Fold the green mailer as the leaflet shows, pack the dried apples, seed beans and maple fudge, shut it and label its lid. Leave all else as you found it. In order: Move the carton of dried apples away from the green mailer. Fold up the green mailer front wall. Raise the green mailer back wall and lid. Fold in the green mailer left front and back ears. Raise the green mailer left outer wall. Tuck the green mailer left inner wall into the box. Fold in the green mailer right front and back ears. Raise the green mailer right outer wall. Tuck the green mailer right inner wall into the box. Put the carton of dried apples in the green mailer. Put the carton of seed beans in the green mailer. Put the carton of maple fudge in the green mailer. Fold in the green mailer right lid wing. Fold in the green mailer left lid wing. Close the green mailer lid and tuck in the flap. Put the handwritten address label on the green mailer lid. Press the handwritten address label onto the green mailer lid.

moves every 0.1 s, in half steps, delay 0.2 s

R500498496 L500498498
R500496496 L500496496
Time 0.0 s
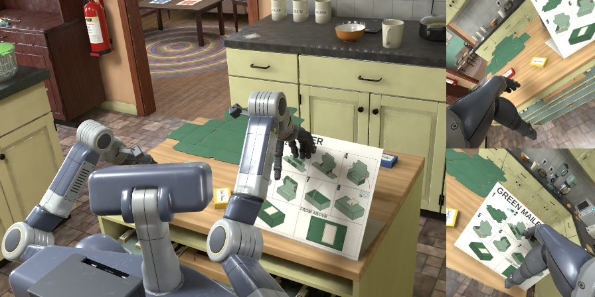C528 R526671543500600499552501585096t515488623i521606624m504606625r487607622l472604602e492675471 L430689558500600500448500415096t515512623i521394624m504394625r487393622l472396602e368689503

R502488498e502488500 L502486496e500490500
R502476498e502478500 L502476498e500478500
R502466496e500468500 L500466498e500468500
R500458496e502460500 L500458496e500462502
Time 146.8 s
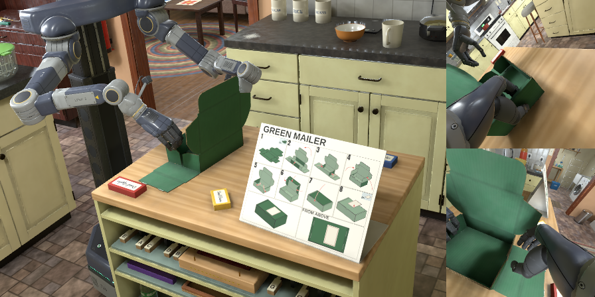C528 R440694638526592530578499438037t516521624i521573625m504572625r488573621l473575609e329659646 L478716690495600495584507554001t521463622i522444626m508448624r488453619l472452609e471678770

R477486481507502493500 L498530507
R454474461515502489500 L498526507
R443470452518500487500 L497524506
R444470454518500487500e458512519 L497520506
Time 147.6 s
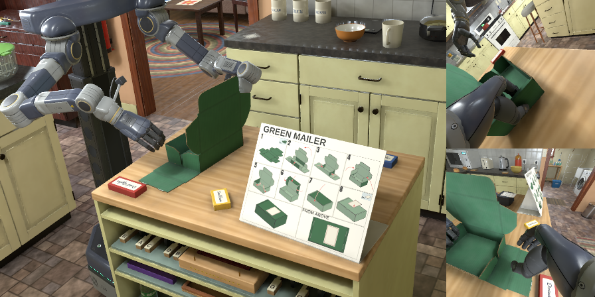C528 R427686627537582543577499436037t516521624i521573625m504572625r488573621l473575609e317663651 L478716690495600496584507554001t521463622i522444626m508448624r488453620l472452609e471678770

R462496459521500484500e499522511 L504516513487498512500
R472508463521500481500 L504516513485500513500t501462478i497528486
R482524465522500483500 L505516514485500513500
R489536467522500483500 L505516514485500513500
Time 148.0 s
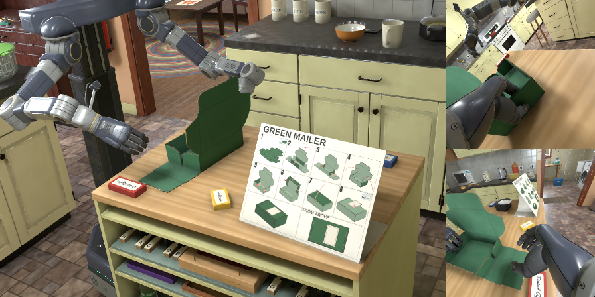C528 R417682617546570554577499436037t516521624i521573625m504572625r488573621l473575609e314666654 L479716690488598487583517553001t521462622i522444626m508447625r488452620l472452609e470680773

R496546474519500485500 L504516513487500515500t501464480i498529485m497514493r501505498
R499554484515500489500 L504516513487498515500
R507564496507502493500 L504516510485498513500
R513566505e521520508 L504516510485498513500
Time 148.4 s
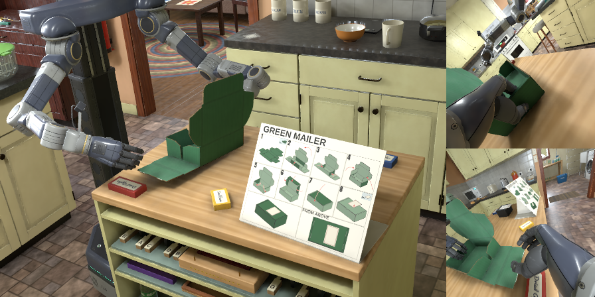C528 R414689610554554564577499436037t516521624i521573625m504572625r488573621l473575609e320673655 L479716691478594475581532550001t521461622i521443627m507447625r488451620l472452609e469683774

R508542506
R503514503
hold
hold
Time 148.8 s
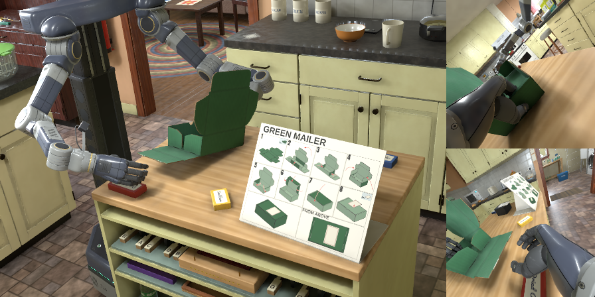C528 R416701610556550566576499436037t516521624i521573625m504572625r488573621l473575609e324677657 L480716692470589466577543546001t520461622i521443627m505447625r488451621l472452609e468684775

L498514504501500501500
hold
R499496501 Lt501465480i498530485m500515492
hold
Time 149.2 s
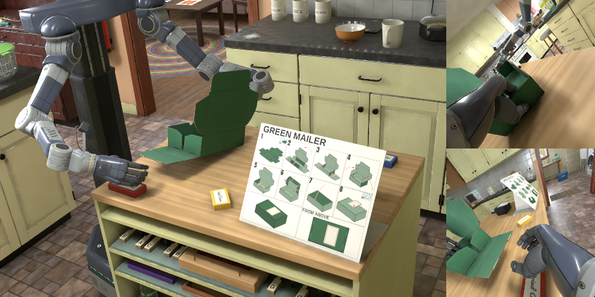C528 R416701610556550566576499435037t516521624i521573625m504572625r488573621l473575609e324677657 L480716692470589466577544546001t520461622i521443627m505447625r488451621l472452609e468684775

hold
hold
R508508509500498500500 L496514504501496501500
R516518515 L494514505
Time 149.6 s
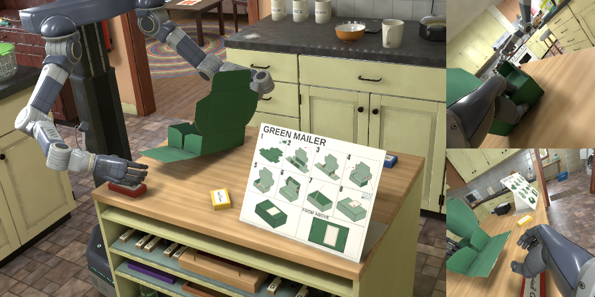C528 R415701610556550566576499435037t516521624i521573625m504572625r488573621l473575609e324677657 L480716692470589466577544546001t520461622i521443627m504447625r488451621l472452609e468684775

R524518527500498500500
R530512535 L494516505
R536506548
R541500554e498516513 L493514504504498499500
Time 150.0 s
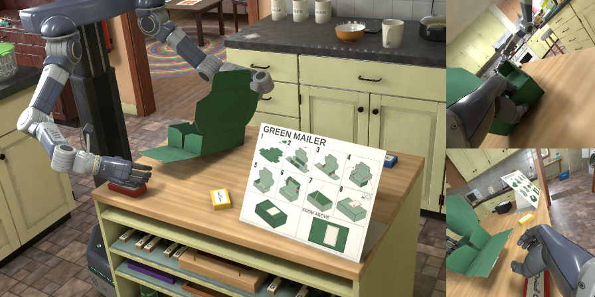C528 R419704613555550566577499436037t516521624i521573625m504572625r488573621l473575609e325679658 L480716692470589465577544546001t520461622i521443627m504447625r488451621l472452609e468684776

R528498537 L491514502510498493500
R509498513 L489514499518498487500
R500500503 L489512497522500485500
L489514497523500484500
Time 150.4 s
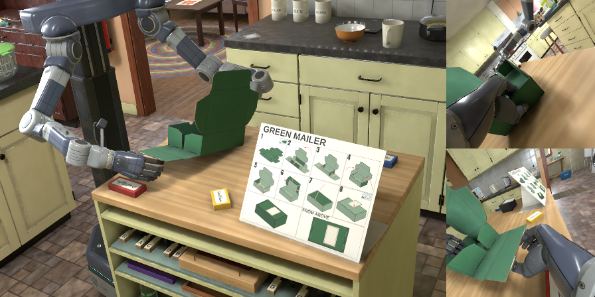C528 R426705622555550566577499437037t516521624i521573625m504572625r488573621l473575609e324682661 L480716693472590467577541548001t520461622i521443627m504447625r488451621l472452609e468685776

L489514497525498483500
L489514497525498483500
R501498501i500499500 L489516497523500484500
L487516495524500481500t501462478i498528486m501513492
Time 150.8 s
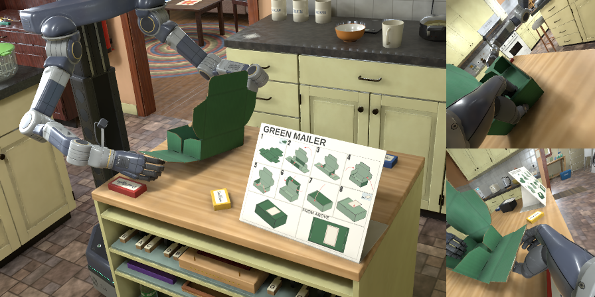C528 R426705622555550566577499436037t516521624i521573625m504572625r488573621l473575609e324682661 L479716692484597481581524553001t520462623i521444626m504448625r488452620l472452609e469682775

R501498504503500497500 L487516495524500481500
R504496507503498494500 L490516495523498484500i498526487r500501500e508482482
R508490512496490490500 L492516497515498489500
R511482515486484488500 L494516500
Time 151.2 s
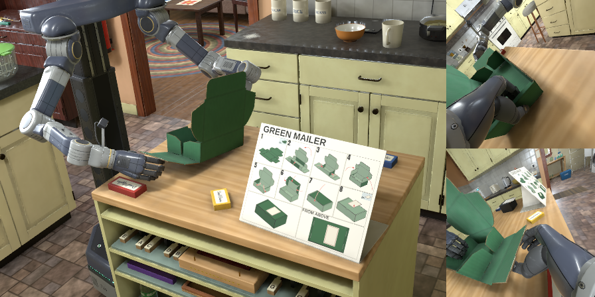C528 R427705622556549567577499436037t516521624i521572625m504572625r488573621l473575609e325683661 L478716691497600497583505555002t520464623i521446626m503450623r488454619l472452609e471679771

R511478517481480485500i500501500
R509478516481480485500
R505486509488488492500
R501494504
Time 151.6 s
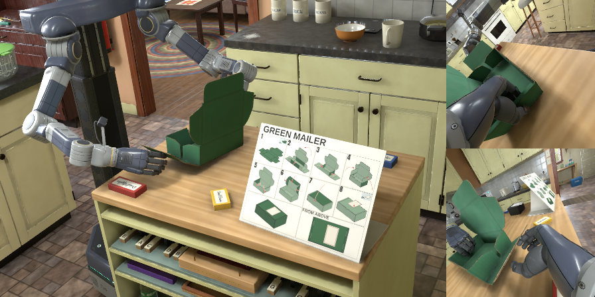C528 R428701625553550569583487445037t516521624i521572625m504572625r488573621l473575609e327683661 L478716691501600503583498556002t520465624i521446626m503451623r488454620l472452609e472677770

hold
hold
R497500503i501499500 L496516501507500496500
R496500504i501499501 L496518501512500492500t501459476i498524487m503511493
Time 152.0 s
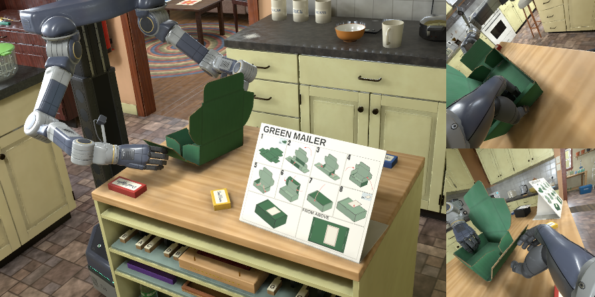C528 R429700626551552568585482451037t516521624i521573625m504572625r488573621l473575609e329683660 L478716691501600503583498556002t520465624i521446626m503451623r488454620l472452609e472677770

R497496506496498496500 L496518501513500491500
R500492508492494494500 L496518504513500491500t502458476i498525487m502508496r500502499
R506490513486488491500 L497520506513500491500
R512486516484484488500 L497520506513502491500
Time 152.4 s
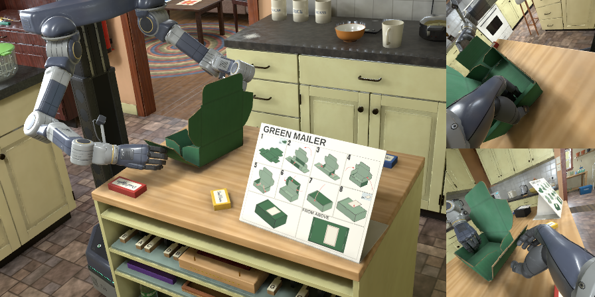C528 R428699627551552568585479452037t516521624i521572626m504572625r488573621l473575609e328684661 L478716690506599509583490555002t520465624i521446625m502451623r488454620l472452609e472675767

R512486516482482486500i500500499 L498520507513500491500
R511486515484482488500i500501499e516490488 L500520508513500491500
R508490512490490492500e509490489
R504496507496496498500
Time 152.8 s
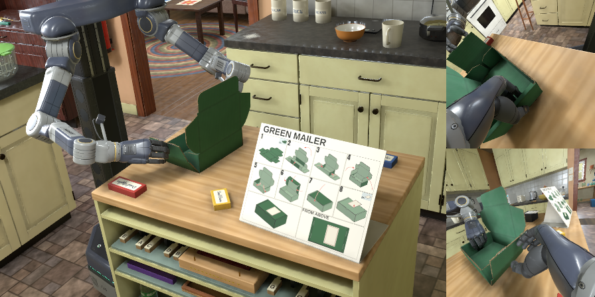C528 R430697629548556567587468463036t516521624i521571626m504572625r488573621l473575609e331683660 L477716690511598516582482554002t520465624i521446626m502451623r488455619l472452609e472673764

R501498504
Ri500502500
hold
hold
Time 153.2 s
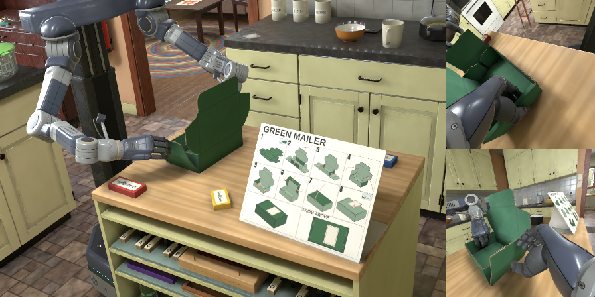C528 R430696630547557567588464470037t516521624i521572625m504572625r488573621l473575609e332682658 L477716690513597518582479553002t520465624i521446626m502451623r488455619l472452609e472672764

R503500503
hold
Ri500501501
R501500504
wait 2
R509496513492492494500i501501500
R516492523484484488500
R520490528479480486500
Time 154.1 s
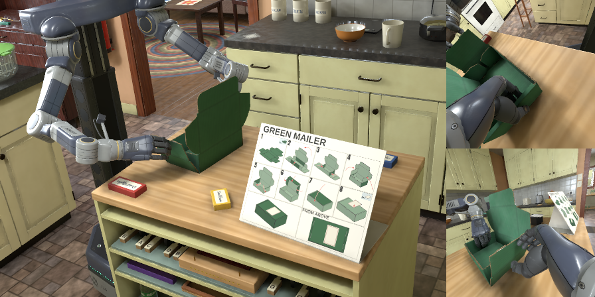C528 R431696630547558567588463470037t516521624i521573626m504572625r488573621l473575609e332682659 L477716690513597518582479553002t520465624i521446626m502451623r488455619l472452609e472672764

R519490524478478485500
R519492524477478483500
R519492524478478485500
R520494522478478485500
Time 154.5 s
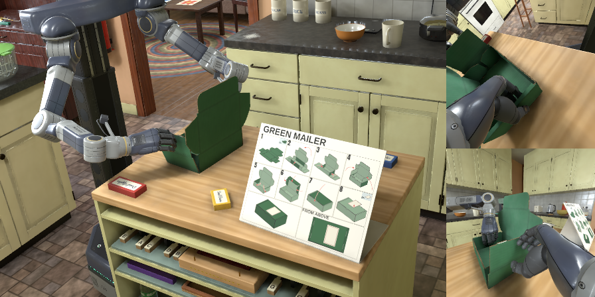C528 R435695635543563565586450491037t516521624i522573626m504572625r488573621l473575609e336681657 L477716690513597518582479553002t520465624i521446626m502451623r488455619l472452609e472672764

R522494524478478485500i499500500
R520496525478478485500
R519498524478478485500
R516502521478478485500
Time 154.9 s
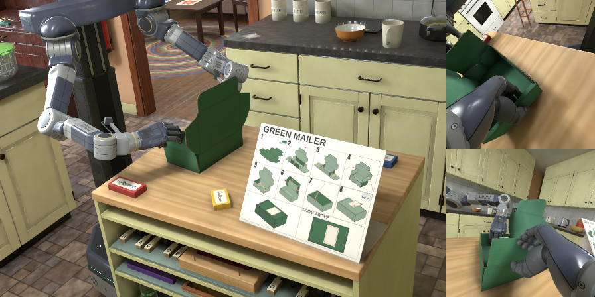C528 R439694640541568561579441514037t516521624i521573626m504572625r488573621l473575609e343680655 L477716690513597518582479553002t520465624i521446626m502451623r488455619l472452609e472672764

R516506521478478485500e530480489
R516506521478478485500
R516508521478478485500i501500500
R517518522478478485500
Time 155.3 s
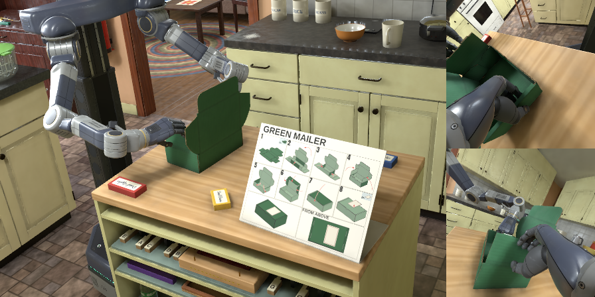C528 R442695643540573555568436537037t516521624i520572625m504572625r488573621l473575609e349677654 L477716690513597518582479553002t520465624i521446626m502451623r488455619l472452609e472672764

R516530523478480485500
R500534521485484487500
R485534516492488491500
R484528512489494502500t499500500
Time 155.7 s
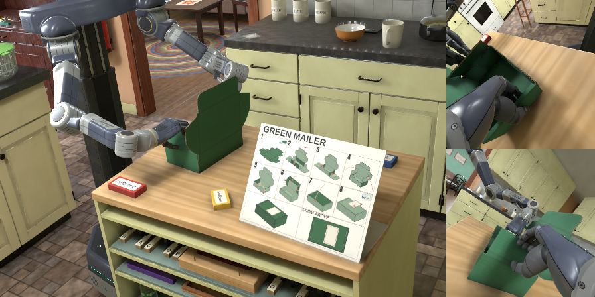C528 R445700647541577550551436557037t516521624i521573625m504572625r488573621l473575609e356675654 L477716690513597518582479553002t520465624i521446626m502451623r488455619l472452609e472672764

R494524511481498515500
R501518510475500520500
R505518512472500523500m501498500e491484487
R507518510472500523500e495480486
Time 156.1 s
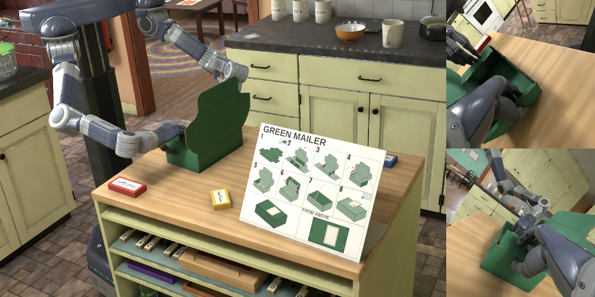C528 R442706649534585541553447566038t515521624i521573625m503574626r488573621l473575609e353676654 L477716690513597518582479553002t520465624i521446626m502451623r488455619l472452609e472672764

R505520509472500523500m501498500e502480487
R507524507472500523500e508480490
R507526507474502521500e510482491
R505528509474502521500i499500500
